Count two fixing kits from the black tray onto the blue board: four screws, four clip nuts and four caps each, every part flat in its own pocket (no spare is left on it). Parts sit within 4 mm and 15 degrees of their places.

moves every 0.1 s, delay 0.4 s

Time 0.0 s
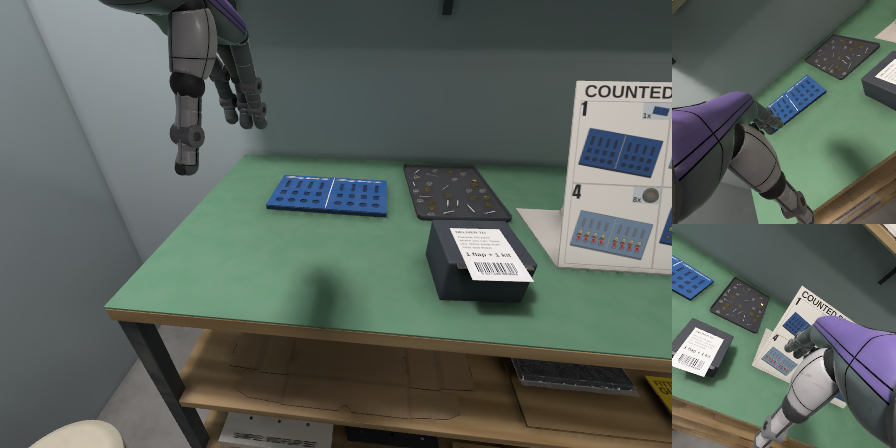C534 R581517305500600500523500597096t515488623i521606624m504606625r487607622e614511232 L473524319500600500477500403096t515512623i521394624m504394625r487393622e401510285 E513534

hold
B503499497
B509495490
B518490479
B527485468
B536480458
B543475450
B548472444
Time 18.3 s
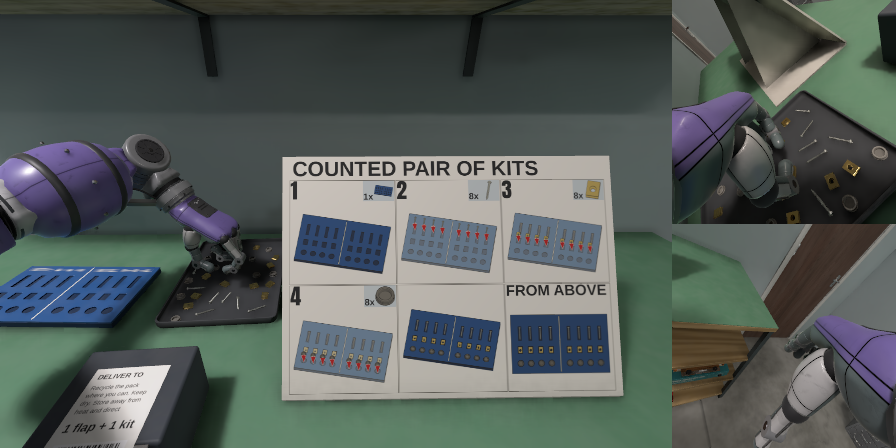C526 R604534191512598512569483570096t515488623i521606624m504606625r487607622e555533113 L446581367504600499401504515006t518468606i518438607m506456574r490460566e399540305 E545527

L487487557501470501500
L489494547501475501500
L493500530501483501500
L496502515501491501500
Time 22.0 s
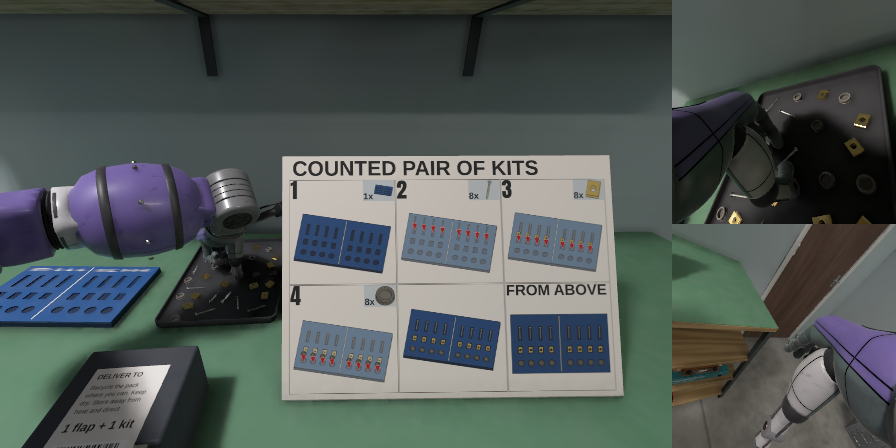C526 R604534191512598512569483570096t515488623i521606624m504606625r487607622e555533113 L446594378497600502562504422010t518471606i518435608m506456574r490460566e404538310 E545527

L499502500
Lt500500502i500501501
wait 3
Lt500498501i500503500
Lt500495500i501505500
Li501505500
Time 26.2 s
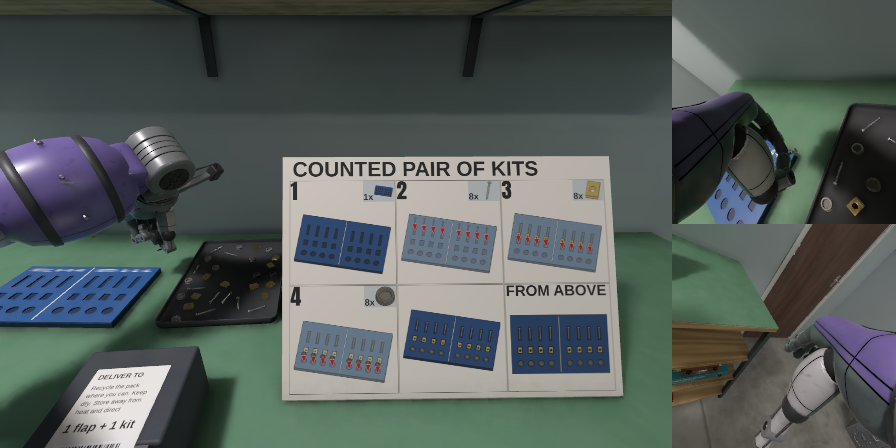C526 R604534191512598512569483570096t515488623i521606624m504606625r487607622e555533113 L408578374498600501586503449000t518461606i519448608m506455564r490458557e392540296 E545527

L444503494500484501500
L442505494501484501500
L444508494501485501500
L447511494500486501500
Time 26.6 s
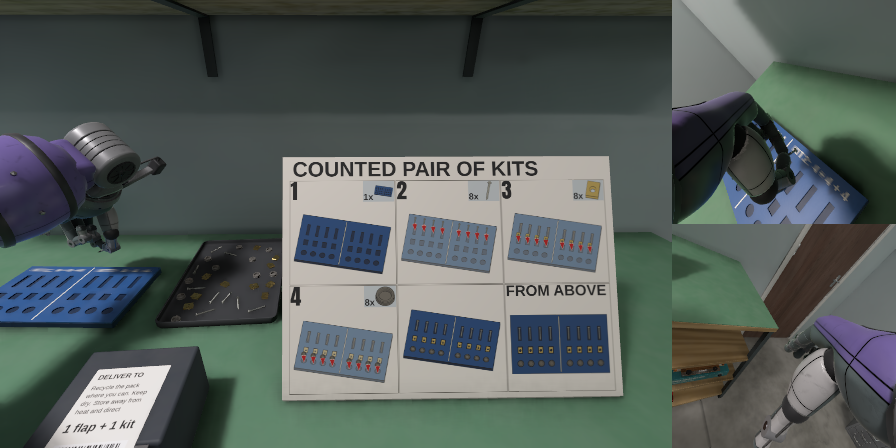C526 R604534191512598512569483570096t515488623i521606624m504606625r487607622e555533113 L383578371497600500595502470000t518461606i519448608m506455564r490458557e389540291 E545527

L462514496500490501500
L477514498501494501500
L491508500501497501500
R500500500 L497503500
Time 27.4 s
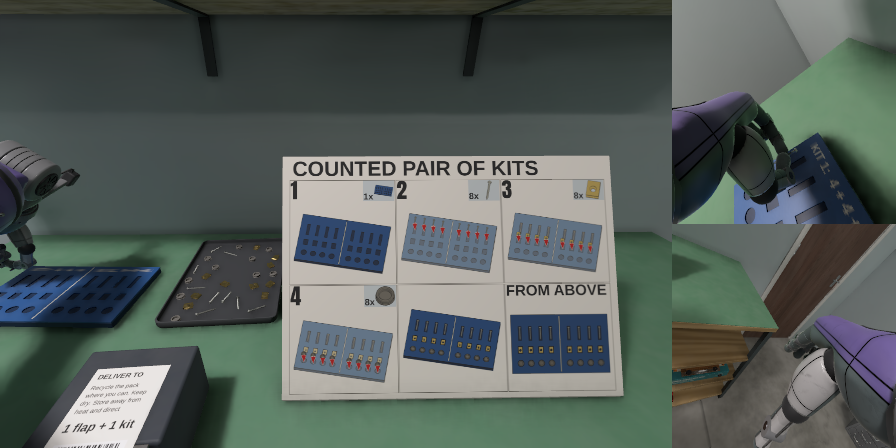C526 R604534191512598512569483570096t515488623i521606624m504606625r487607622e555533113 L353585368497600500600503499000t518461606i519448608m506455564r490458557e390540292 E545527

L500514498e499508497
L500509499e500502499
L500504499
L500501500
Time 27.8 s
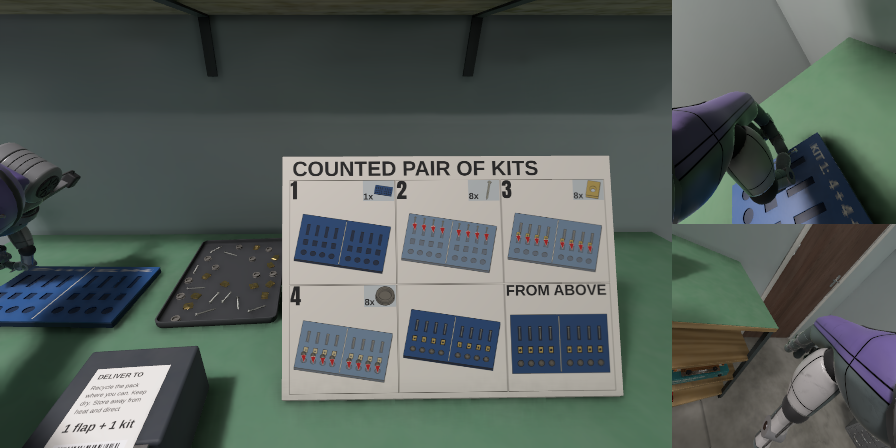C526 R604534191512598512569483570096t515488623i521606624m504606625r487607622e555533113 L352588367497600500600503498000t518461606i519448608m506455564r490458557e389541291 E545527

hold
hold
Lt500498499
Lt500499500i500501500
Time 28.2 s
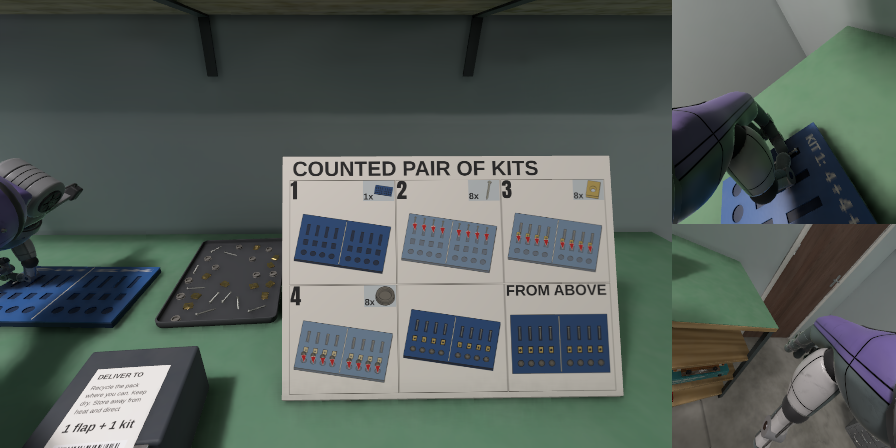C526 R604534191512598512569483570096t515488623i521606624m504606625r487607622e555533113 L353591367497600500600503498000t518461606i519448608m506455564r490458557e389542291 E545527

Lt500501500i500499500
L500499500t500502500i500498500
L500495500t500503500i500497500
L502490500500501500500t500506500i499492500m500501504r500501503
L508485500500506500500t499511500i498487500m500500506r500501505
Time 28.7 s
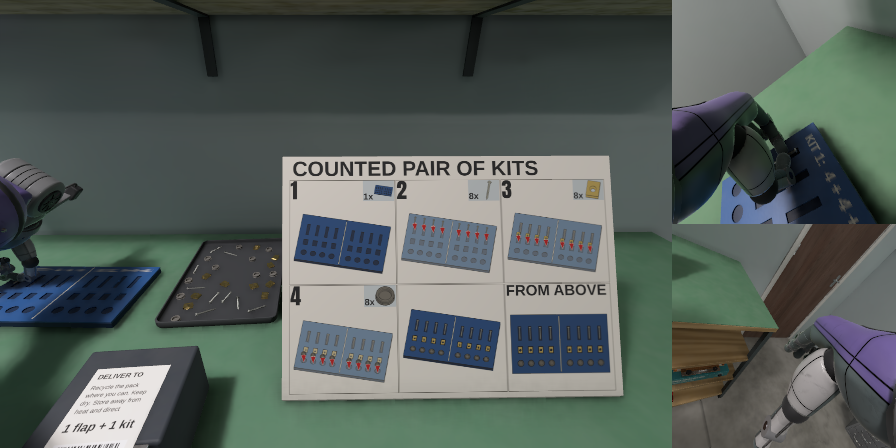C526 R604534191512598512569483570096t515488623i521606624m504606625r487607622e555533113 L353591367497600500600503498000t518461606i519448608m506455564r490458557e389542291 E545527

L517483499500513500500t499514501i498484500m500501507r500501506
L533483497500524500500t499511500i498488500m500500505r500501505
L546485497500534500500m500500503
L551489497500538500500m500500502r500500502e489503469
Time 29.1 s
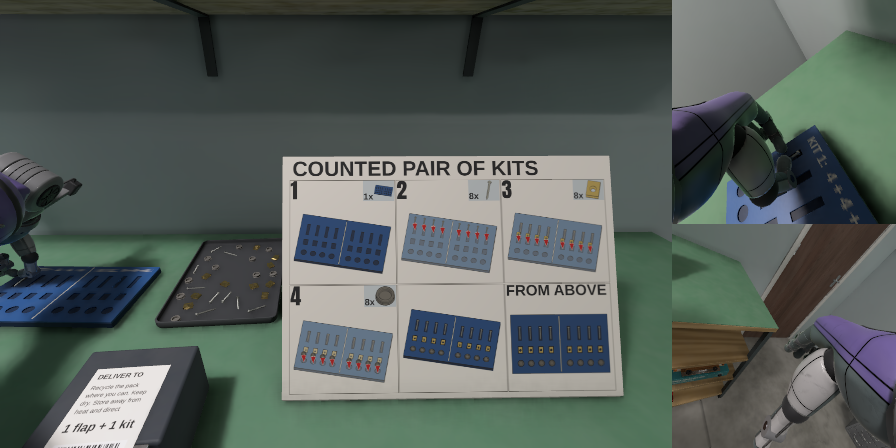C526 R604534191512598512569483570096t515488623i521606624m504606625r487607622e555533113 L355586367497600500600503492009t517470606i518437608m506456569r490459561e388541290 E545527

L554492497500540499500r500500501e492505475
L553495497500539499500e494506478
L554496497500540499500e496506483
L554498497499540499500e497506486
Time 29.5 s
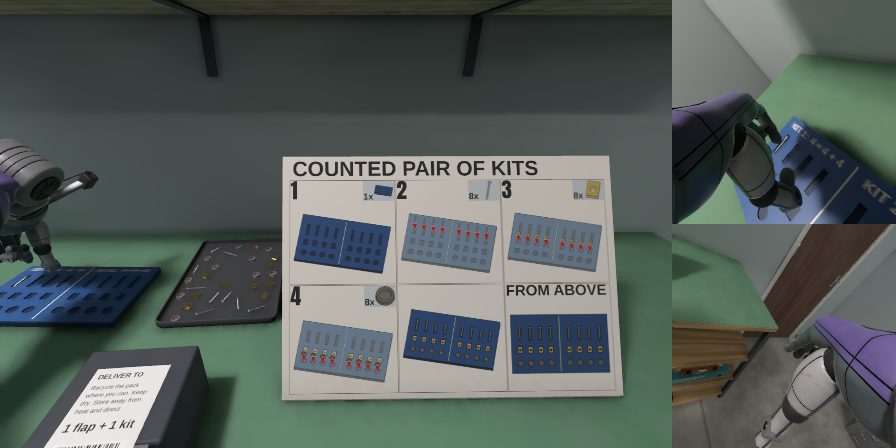C526 R604534191512598512569483570096t515488623i521606624m504606625r487607622e555533113 L372580366496600502587504451022t517479606i517428608m506456573r490460565e384541278 E545527

L553499497499540499500e498504491
L554500497500540498500e500505497
L554501497500540498500e501503502
L552503498500539499500e502504507
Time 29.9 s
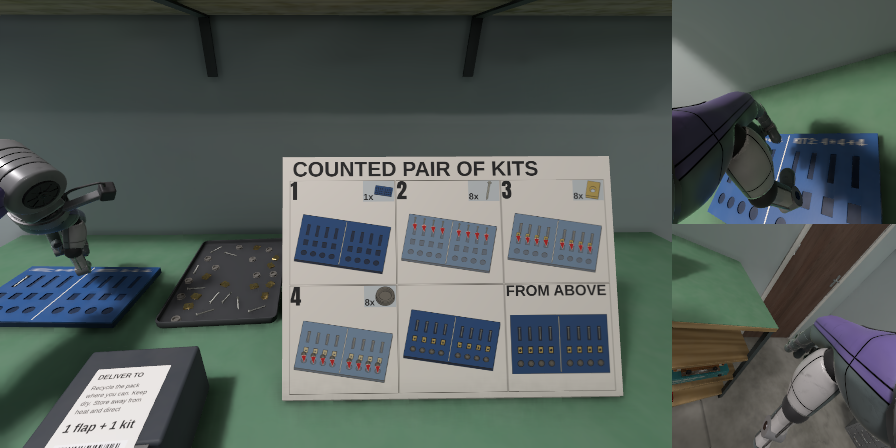C526 R604534191512598512569483570096t515488623i521606624m504606625r487607622e555533113 L397578364497600503540504408022t517479606i517428608m506456574r490460566e382543271 E545527

L553504498500539499500e503503512
L553508498500539499500e505504518
L551511498500538499500e507504522
L538513498499528499500
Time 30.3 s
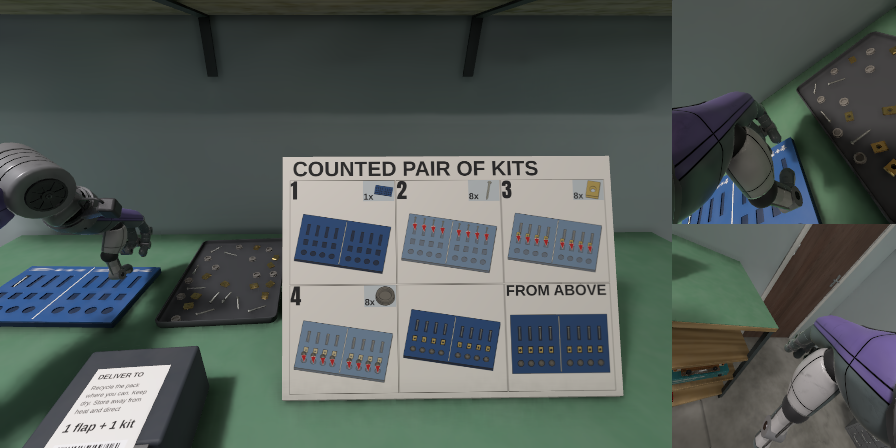C526 R604534191512598512569483570096t515488623i521606624m504606625r487607622e555533113 L420579363499600504482503402022t517479606i517428608m506456574r490460566e382544271 E545527

L525514499499518499500
L511509500500509499500
L504503500
hold
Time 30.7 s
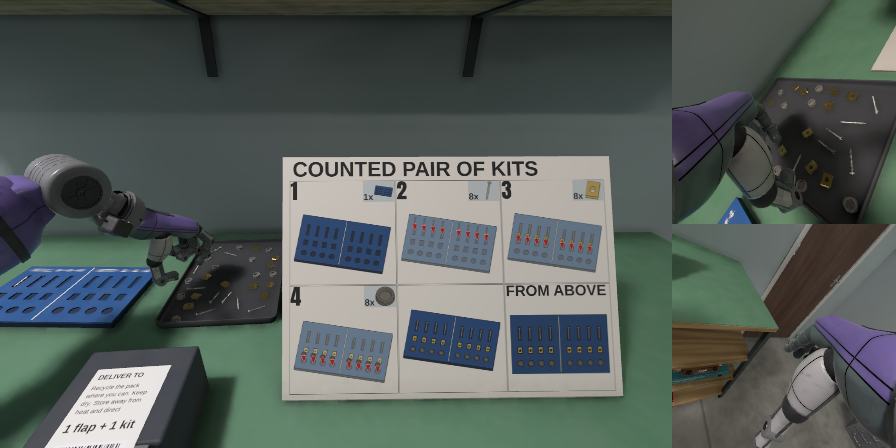C526 R604534191512598512569483570096t515488623i521606624m504606625r487607622e555533113 L438583362501600503441503419022t517479606i517428608m506456574r490460566e384546279 E545527

L500500500
L500500500500501500500
L501499498500508499500
L502498496500516499500
L504499493500526500500e504505509
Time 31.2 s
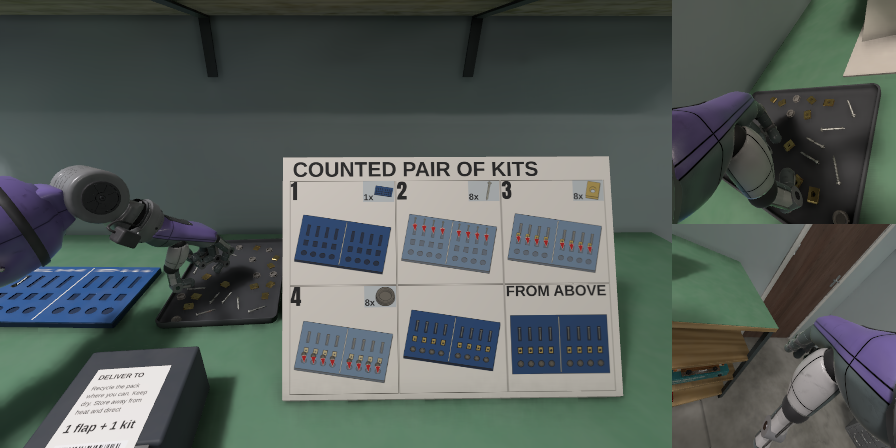C526 R604534191512598512569483570096t515488623i521606624m504606625r487607622e555533113 L441586362502600503435503424022t517479606i517428608m506456574r490460566e385546280 E545527

L505499490500535500500e507507515
L506500489500540500500e509503520
L506501489500539500500e510499522
L504502492500530500500
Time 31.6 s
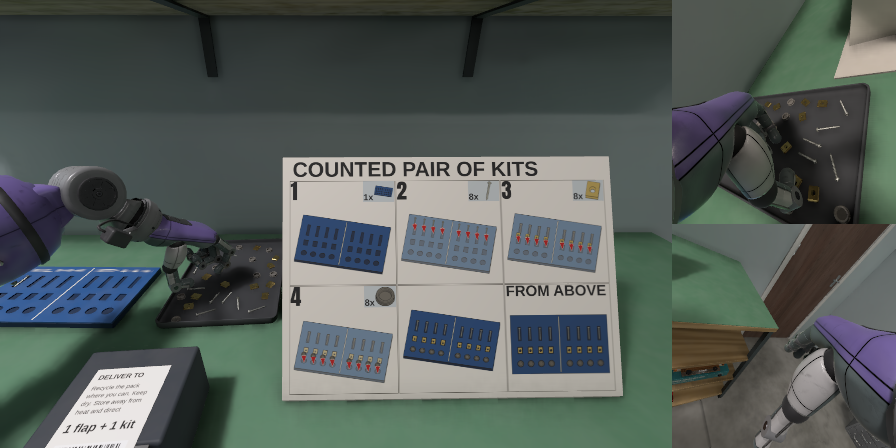C526 R604534191512598512569483570096t515488623i521606624m504606625r487607622e555533113 L441585361503600502423504436022t517479606i517428608m506456574r490460566e386547282 E545527

L503502495500520500500
L501501497499510500500
hold
hold
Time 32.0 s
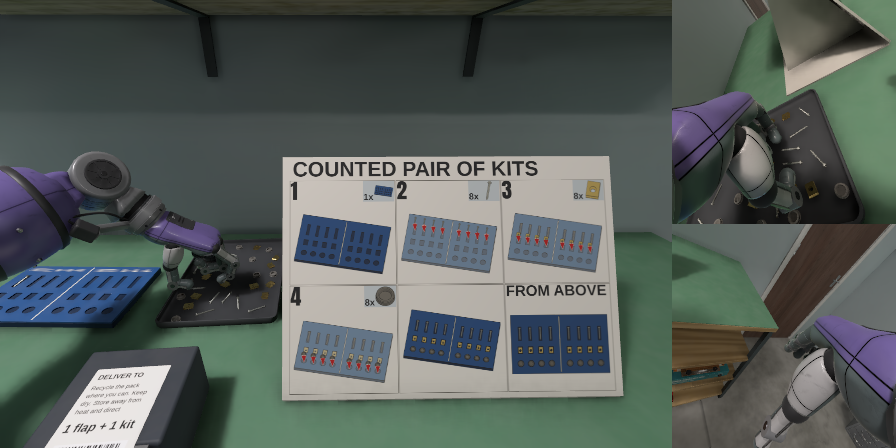C526 R604534191512598512569483570096t515488623i521606624m504606625r487607622e555533113 L444585356504600501401504491022t517479606i517428608m506456574r490460566e389547290 E545527

L500500500500500500500
hold
L500502499
L501511491500500501500
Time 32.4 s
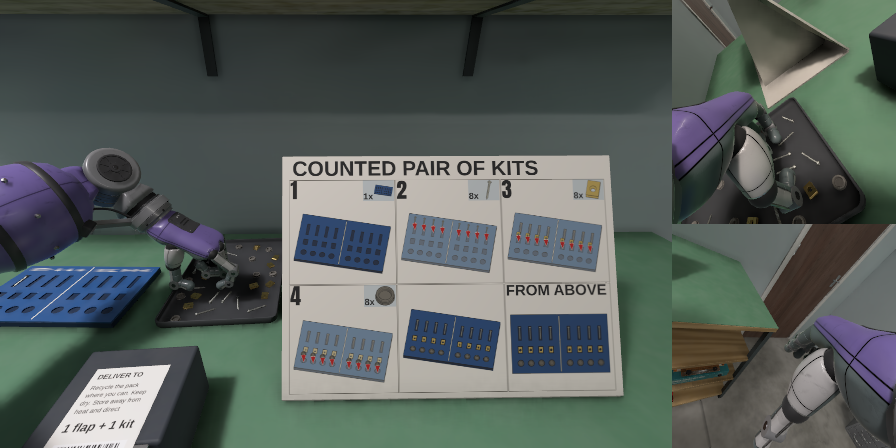C526 R604534191512598512569483570096t515488623i521606624m504606625r487607622e555533113 L444585355504600500400504500022t517479606i517428608m506456574r490460566e390546292 E545527

L500520483501499501500
L500520487
L500515495500500500500
L500508499
hold
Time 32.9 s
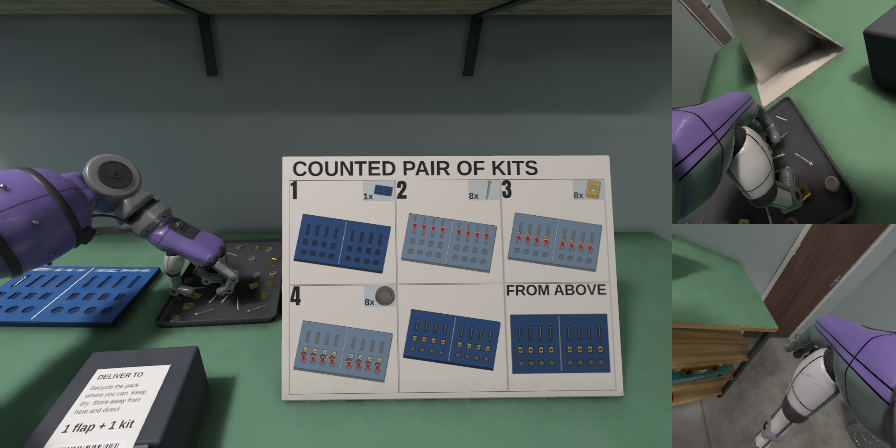C526 R604534191512598512569483570096t515488623i521606624m504606625r487607622e555533113 L444590351503600500400503499022t517479606i517428608m506456574r490460566e388547288 E545527

hold
hold
Lt501495501i501505500
hold
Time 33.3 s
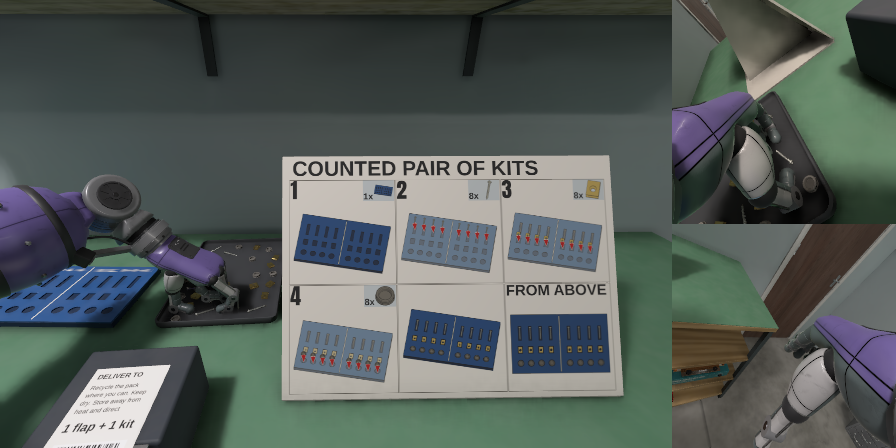C526 R604534191512598512569483570096t515488623i521606624m504606625r487607622e555533113 L444594350503600500400503499022t517479606i517427608m506456574r490460566e388548287 E545527

Li501505500
Li500505500
Lt500497500i500505500
Li500505500
Lt501496500i501505500
Lt501496500i501505500
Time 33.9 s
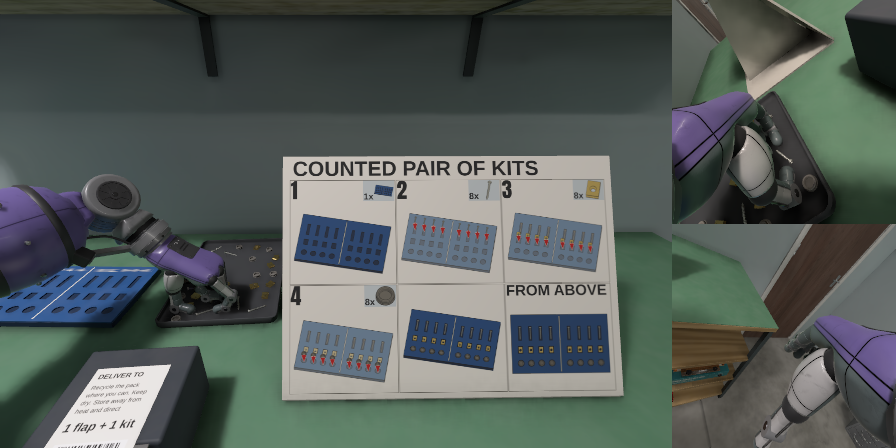C526 R604534191512598512569483570096t515488623i521606624m504606625r487607622e555533113 L444594350503600500400503499016t517476607i518433608m506456574r490460566e388548287 E545527

Lt501495500i501505500
Lt500495500i500505500
Lt500495500i500505500
Lt500496500i500505500
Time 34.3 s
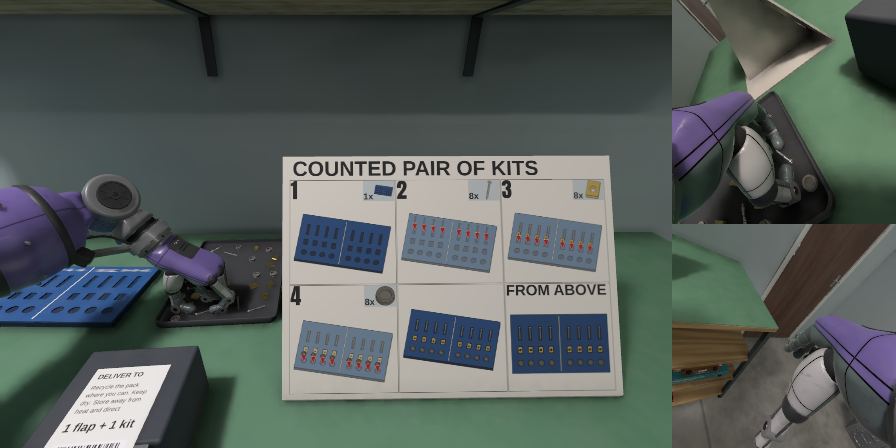C526 R604534191512598512569483570096t515488623i521606624m504606625r487607622e555533113 L444594350503600500400503499009t517473607i518440608m506456574r490460566e388548287 E545527

Lt500496500i501505500
Lt500496500
Lt500496500
Lt500496500
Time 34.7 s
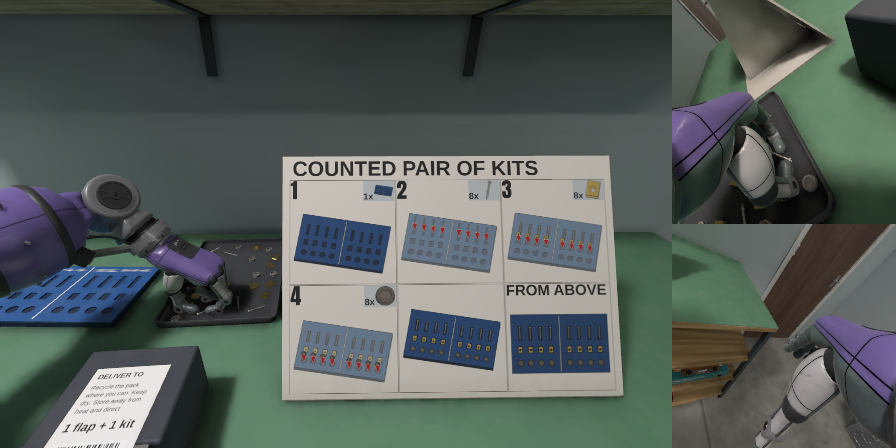C526 R604534191512598512569483570096t515488623i521606624m504606625r487607622e555533113 L444594350503600500400503499002t517468607i519445608m507456574r490460566e388548287 E545527

Lt500496500
Lt500495500
Lt500499499i500502499
Lt501497497i501505497m500500498r500500498
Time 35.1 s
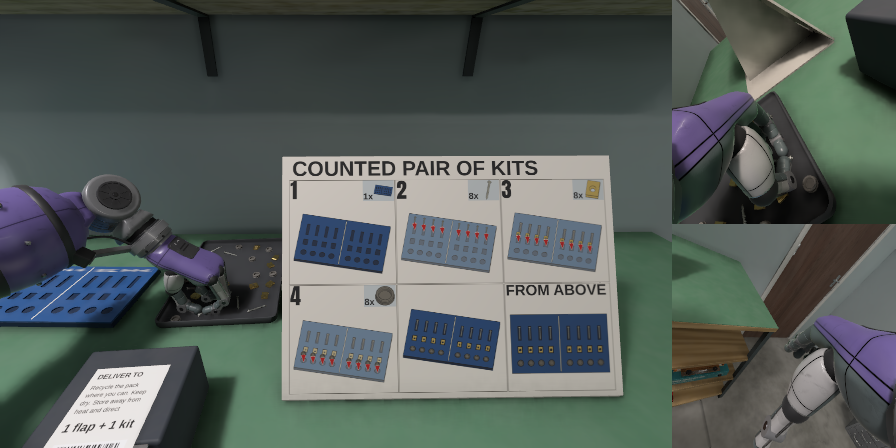C526 R604534191512598512569483570096t515488623i521606624m504606625r487607622e555533113 L444594350503600500400503499000t517464607i520449608m507456574r490460566e388548287 E545527

L500499501m500500497r500500497
L500494500m500500497
L500488500m500500497r500500497
L500484500t500496499m500500497r500500497
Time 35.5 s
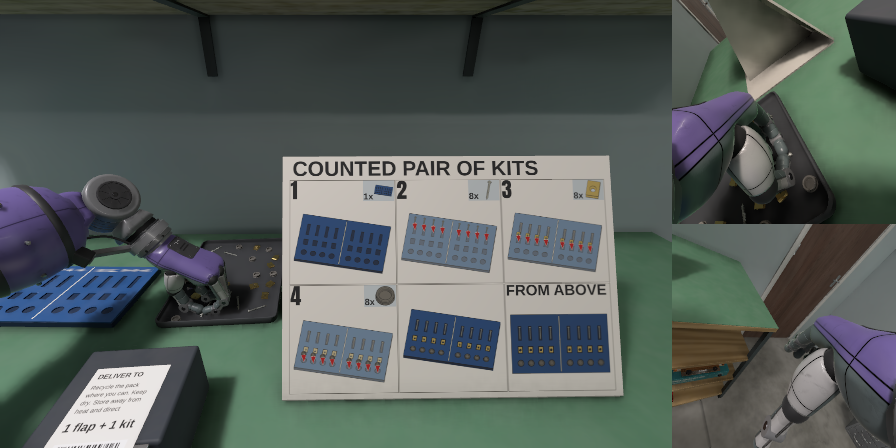C526 R604534191512598512569483570096t515488623i521606624m504606625r487607622e555533113 L444594350503600500400503499000t517462607i519449608m507456574r490460566e388548287 E545527

L500486500m500500497e501503501
Lm500500497r500500497e501504501
L500499500
L500500500m500500497r500499498
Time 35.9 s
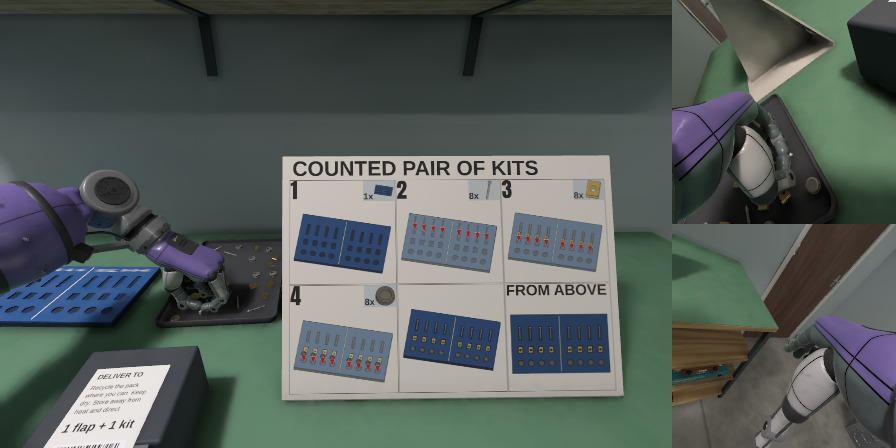C526 R604534191512598512569483570096t515488623i521606624m504606625r487607622e555533113 L444589350503600500400503499000t518462606i520450608m507456569r490460561e388547287 E545527

hold
L497496501500496500500
L491490502500490500500m500499499r500499499
L481486504500481500500
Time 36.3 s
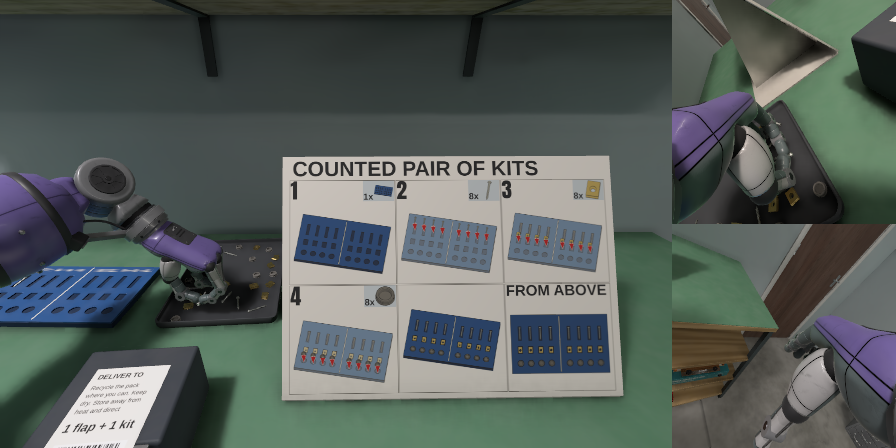C526 R604534191512598512569483570096t515488623i521606624m504606625r487607622e555533113 L444588350503600500400503499000t518462606i520449608m507456566r490460558e388548287 E545527

L471486506500470500500
L465489506500463500500
L464492507500462500500e491501470
L464494507500461500500e493502471
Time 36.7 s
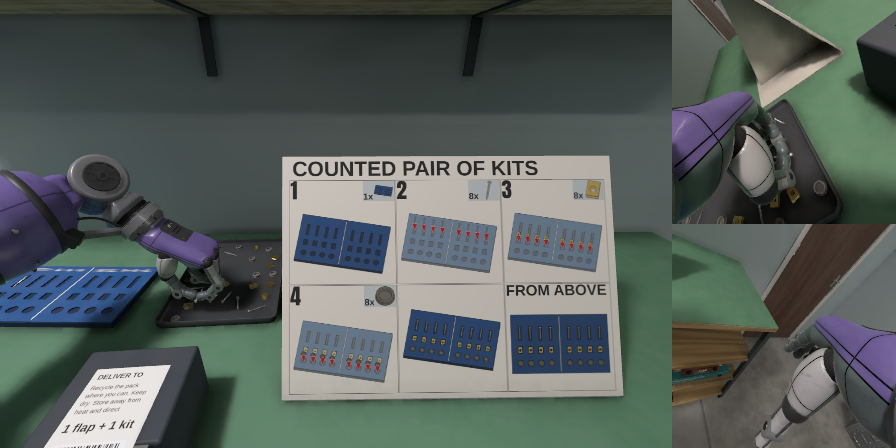C526 R604534191512598512569483570096t515488623i521606624m504606625r487607622e555533113 L440584351503600501401503484000t518462606i520449608m507455564r490458557e386548284 E545527

L464496508500461500500
L464497507500462500500
L464497507500462500500e496492481
L464498507500462500500e497491485
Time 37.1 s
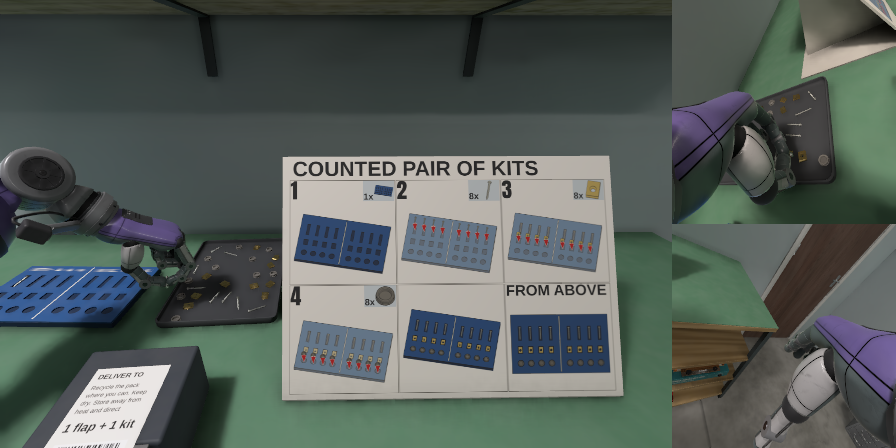C526 R604534191512598512569483570096t515488623i521606624m504606625r487607622e555533113 L427580354503600502421503439000t518462606i520449608m507455564r490458557e382548271 E545527

L465498508501462500500e498492490
L464499507500461501500e499491497
L464500507500461501500e500491504
L465501508500462501500e501494510
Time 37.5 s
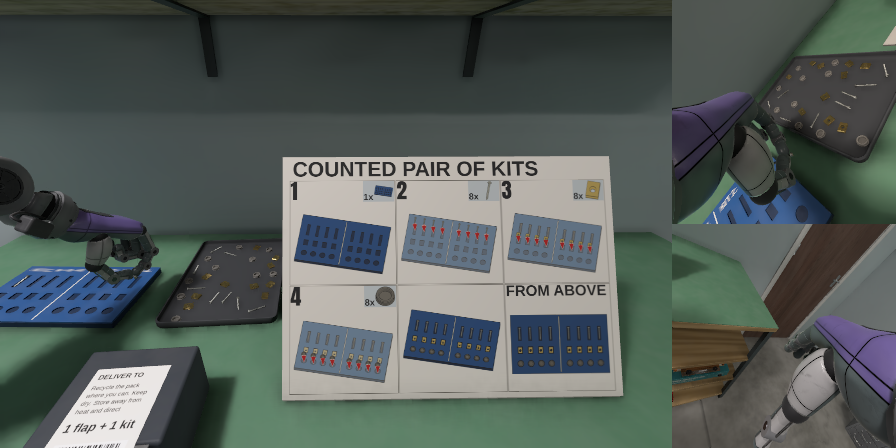C526 R604534191512598512569483570096t515488623i521606624m504606625r487607622e555533113 L409579357501600503473503404000t518462606i520449608m507455564r490458557e381545263 E545527

L464502508500461500500
L463503508500460500500
L463503508500461501500
L464504508499461501500e506496529
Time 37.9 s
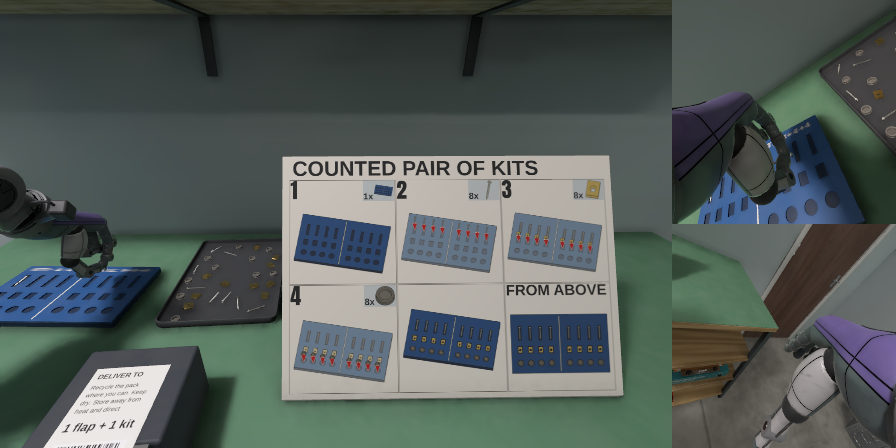C526 R604534191512598512569483570096t515488623i521606624m504606625r487607622e555533113 L393579360499600503529503404000t518462606i520449608m507455564r490458557e380541263 E545527

L465505508499461501500e508499532
L464507508499461501500e510498533
L464510507499461501500e513498536
L470511506499467501500e514500532
